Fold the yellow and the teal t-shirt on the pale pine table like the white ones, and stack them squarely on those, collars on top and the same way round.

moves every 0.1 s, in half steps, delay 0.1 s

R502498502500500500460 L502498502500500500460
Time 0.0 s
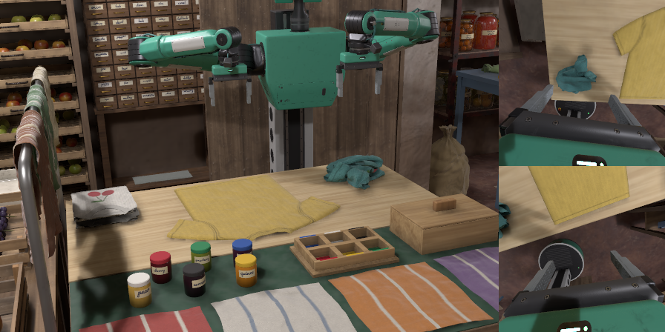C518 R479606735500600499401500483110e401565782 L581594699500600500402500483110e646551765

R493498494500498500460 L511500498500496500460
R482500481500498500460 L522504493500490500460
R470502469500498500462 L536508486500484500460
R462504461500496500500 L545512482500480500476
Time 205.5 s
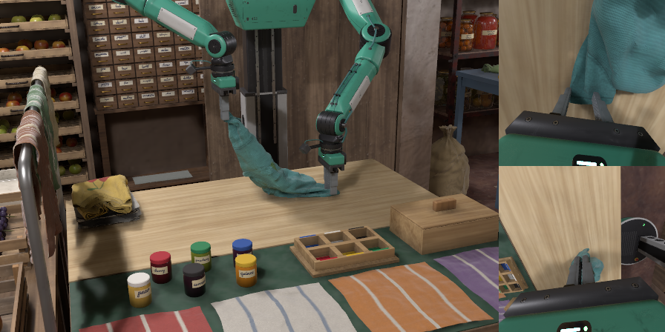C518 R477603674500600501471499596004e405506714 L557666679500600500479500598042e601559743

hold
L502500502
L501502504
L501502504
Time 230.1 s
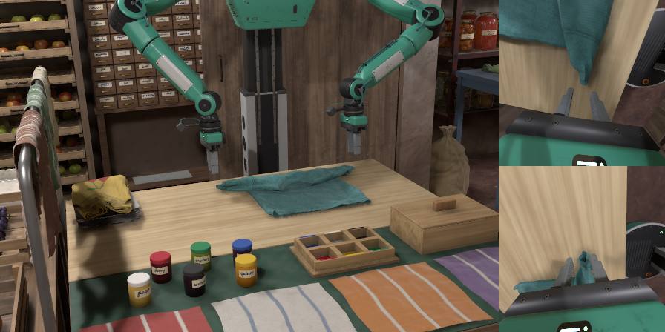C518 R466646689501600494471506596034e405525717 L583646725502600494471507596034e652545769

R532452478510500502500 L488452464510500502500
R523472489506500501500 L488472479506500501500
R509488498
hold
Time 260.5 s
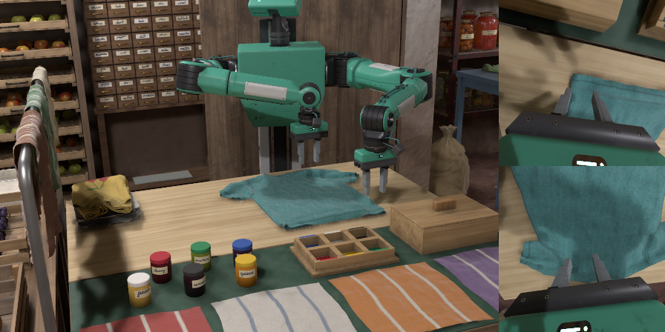C518 R541647697499600500405499468040e451578712 L583652640500600500405500468040e630592720

R519498508498492500500 L534496520500492500500 B501508480
R517498508500492498500 L532496520500492500500e526496512 B501508481
R513498505500494498500 L527496516500492500500e522496511 B501507483
R513498505500494500500 L526498514500494500500e520498511 B501506485
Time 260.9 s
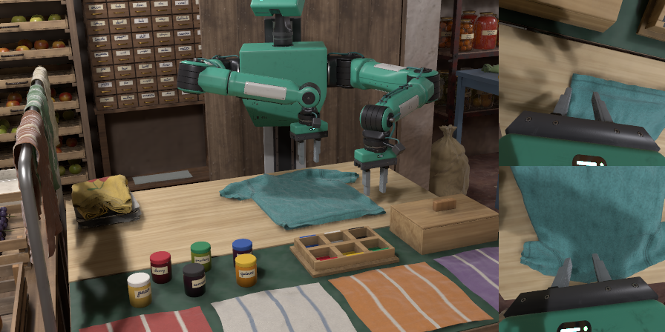C518 R541647697500600500405500468040e452578716 L583652640500600500405500468040e635592717

R511498507500494500500 L520498513500496500500 B500505487
R507498506500496500500 L516498512500496500500 B500504490
R505498505 L510498510 B500503493
R503498503500498500500 L507498506 B500502495
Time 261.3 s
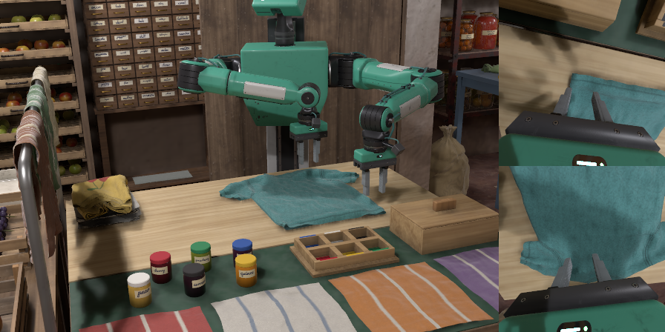C518 R541647697500600500405500468040e452578718 L583652640500600500405500468040e638592715

L502498502
hold
R497498503
hold
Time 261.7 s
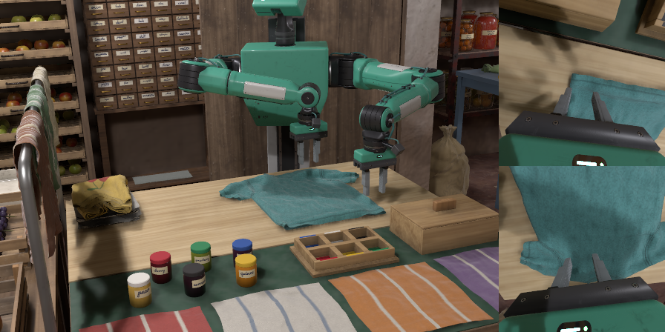C518 R540647697500600500405500468040e452578719 L583652640500600500405500468040e638592714

hold
R501498504
R510500510500504500500 L500500502
R520500519500508500500 L502502502
R532504530500512500500 L502504502
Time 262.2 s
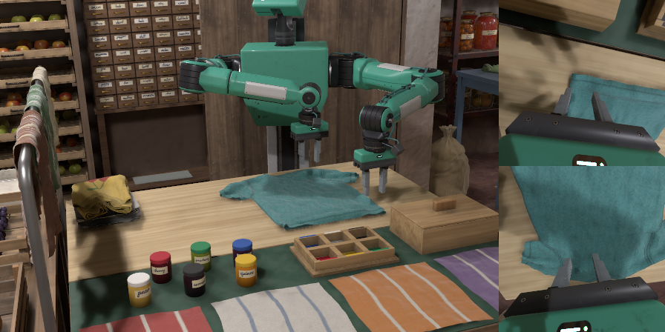C518 R542647698500600500405500470040e453578718 L583653640500600500405500468040e638592714

R541506536500514500500 L502506502
R546510541498518500500 L502508502
R547514544498522500500 L504512501
R544518543500524500500 L504514501
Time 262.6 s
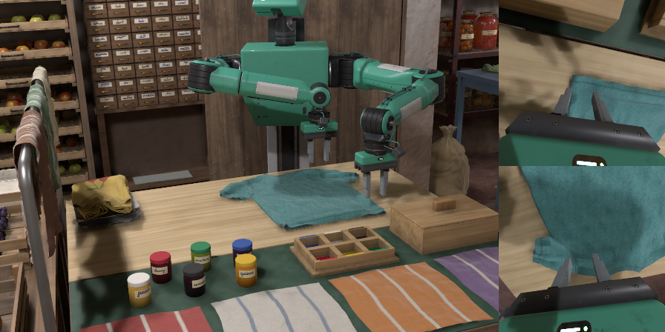C518 R551649705499600500402499481040e460578718 L583655639500600500405500468040e638593714

R539520538500524498500 L502516502500498500500
R529524533500520498500 L500518502
R522528530500516500500 L500520502
R517532526500512500500 L500522502
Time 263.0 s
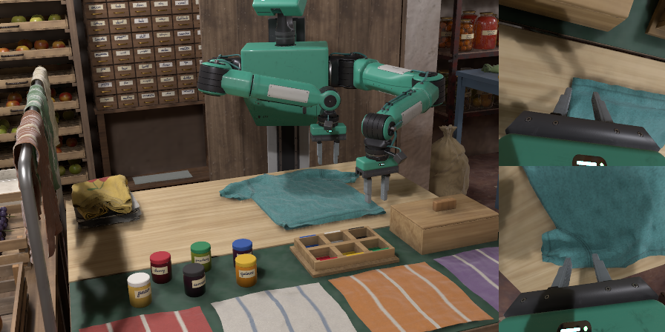C518 R559654713500600500400500497040e468580717 L584659639500600500405500468040e638594714

R513534523498510500500 L502522502
R508534518498508500500 L500520502
R505532513500506500500 L500516502
R502526509500506498500 L498512502
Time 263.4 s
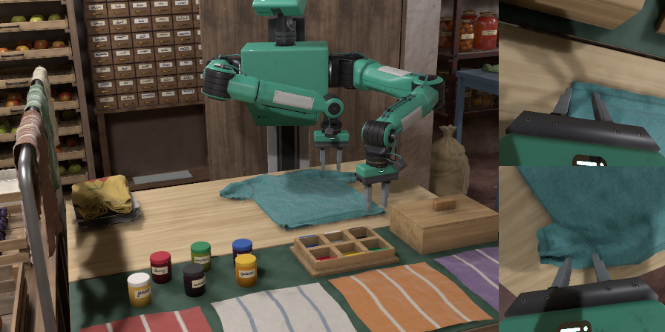C518 R562662717500600500400500505040e473585717 L584664639500600500405500468040e638598714

R499518506 L500510502
R497510505500502500500
L500500502
R500498502
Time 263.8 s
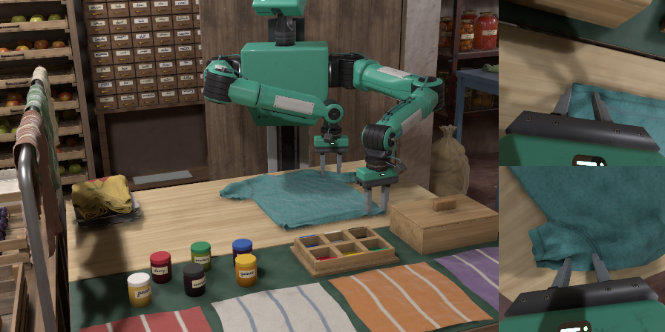C518 R562665718500600500400500507040e473586716 L584666639500600500405500468040e638598714

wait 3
R498498502 L495498503
hold
hold
R498498502 L500496502
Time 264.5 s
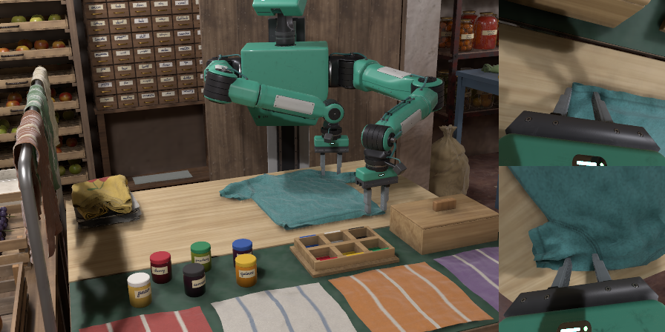C518 R561665718500600500400500507040e473586716 L584666639500600500405500468040e638598714

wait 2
L498498502
hold
R498500502 L498500502
hold
R500500502 L500500502
R500500502 L500500502
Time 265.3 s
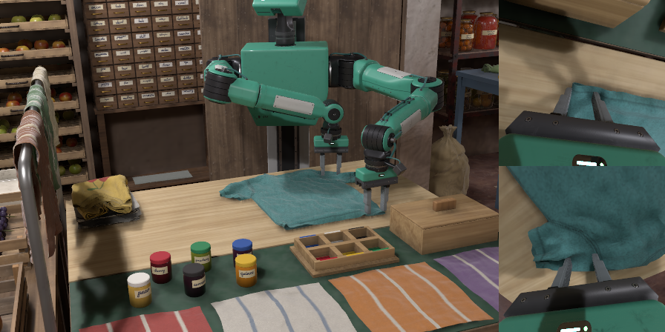C518 R561666717500600500400500507040e473586716 L584666639500600500405500468040e637599714

hold
R498500502 L499500504
hold
R499500504
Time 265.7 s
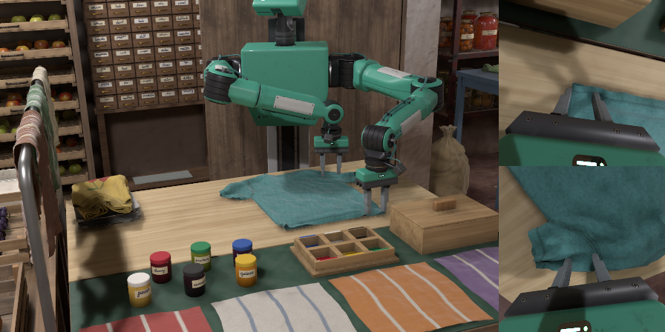C518 R561666717500600500400500507040e473587716 L584667639500600500405500468040e638599714

R499500504 L498500502
hold
hold
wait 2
R498498508
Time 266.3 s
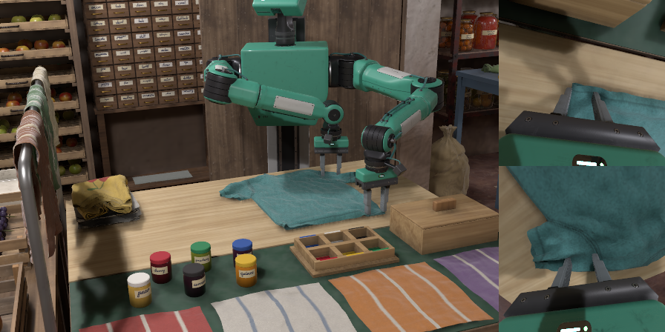C518 R561666718500600500400500507040e473587716 L584667639500600500405500468040e638599714

R497498514
R496498516
R496498516
R498500518
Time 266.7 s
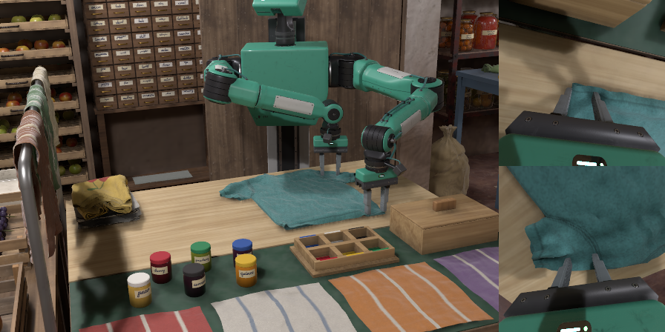C518 R561666720500600500400500507040e473587716 L584667639500600500405500468040e638599714

R498500518
R497498512
hold
hold
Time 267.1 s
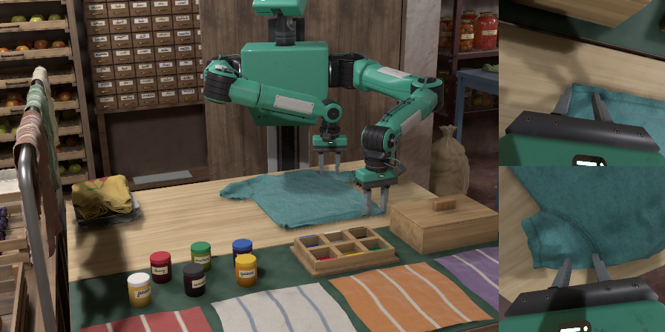C518 R561666722500600500400500507040e473586716 L584667639500600500405500468040e638599714

hold
R500488502
R502476502500496500500
R502468498500494500500
R507466497500492500500
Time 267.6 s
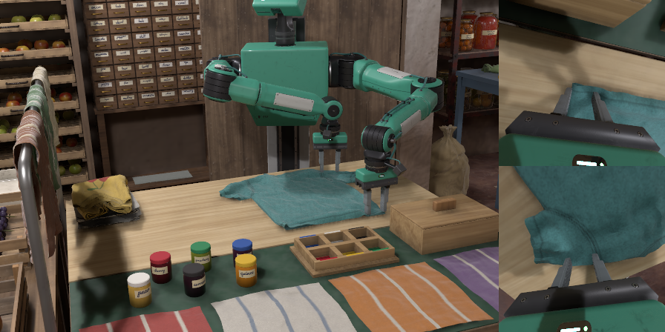C518 R561662722500600500400500504040e472584717 L584667639500600500405500468040e637599714

R523466491500484500500
R538470484500474500500
R546478478500470498500
R546486478500470498500
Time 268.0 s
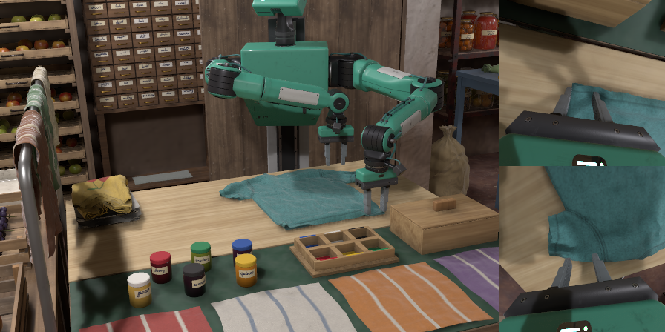C518 R567657720500600500400500491040e476583717 L584667639500600500405500468040e637599714

R539496480500472500500
R532504485498476500500
R523510489498482500500
R514510491498486500500
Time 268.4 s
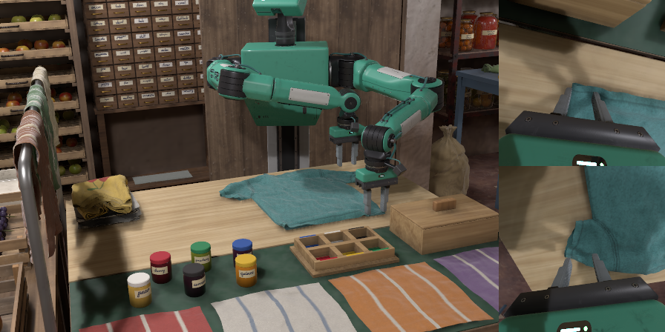C518 R576657715500600500404500471040e485585718 L584667639500600500405500468040e637599714

R507506495500492500500
hold
hold
hold
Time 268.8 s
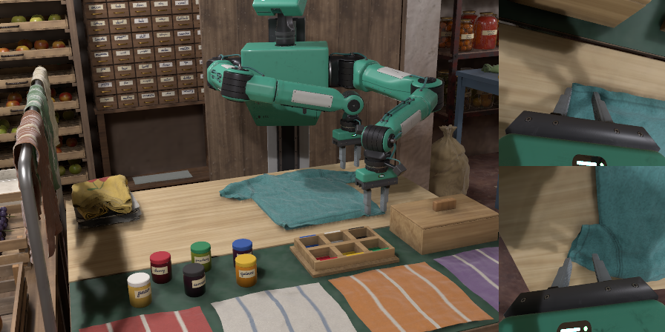C518 R577658714500600500405500468040e486586718 L584667639500600500405500468040e637599714

R499512504
R501528504
R501534506
R501532506498500498500
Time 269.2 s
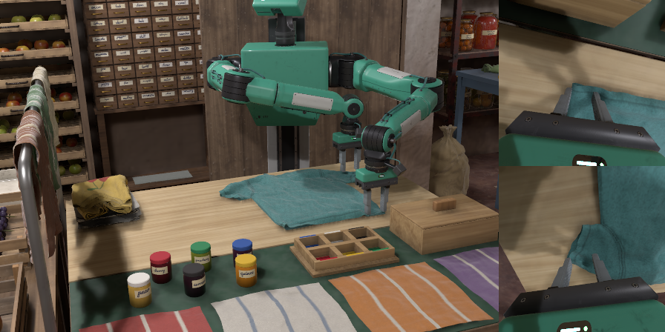C518 R577663715500600500405500468040e487589718 L584667639500600500405500468040e637599714

R501518504
hold
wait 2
R498500502
R498502502 L500502502
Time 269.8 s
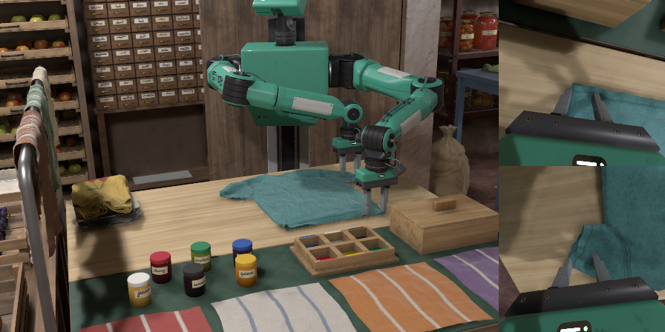C518 R577665715501600500405501468040e487590718 L584667639500600500405500468040e637599714

R498504502
R500504502
R500504502 L500504502
R500504502
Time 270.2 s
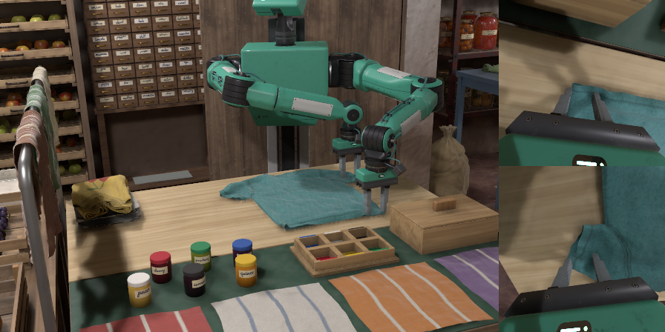C518 R577666715501600500405501468040e487591718 L584667639500600500405500468040e637599714

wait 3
R498504502
hold
hold
R496504501500500500490 L496504501500500498490
R488504499500500500490 L488504499500500498490
